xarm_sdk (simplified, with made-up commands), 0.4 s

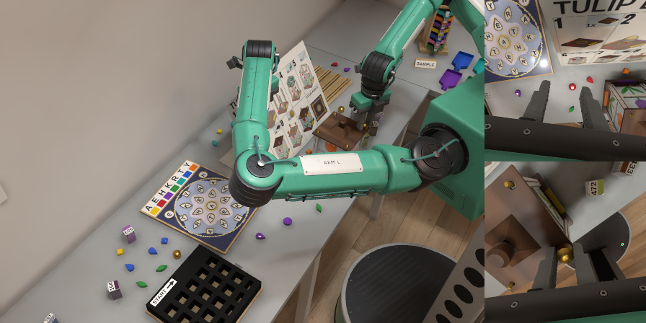R 363 94 178, 0 0 -100, -15 -99 0, 22. L 503 396 262, -1 1 -100, 7 -100 -1, 40. Base. Camera -318 1025 1176, 56 -39 -73, -58 -82 -1
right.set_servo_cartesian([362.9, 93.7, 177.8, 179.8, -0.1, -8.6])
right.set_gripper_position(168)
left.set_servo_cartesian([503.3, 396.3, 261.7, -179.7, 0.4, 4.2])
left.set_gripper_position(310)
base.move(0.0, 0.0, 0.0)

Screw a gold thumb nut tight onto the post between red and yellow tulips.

right.set_servo_cartesian([363.3, 92.6, 176.9, 179.3, -0.8, -55.4])
right.set_gripper_position(0)
left.set_servo_cartesian([503.1, 396.5, 261.4, -179.7, 0.4, 4.2])
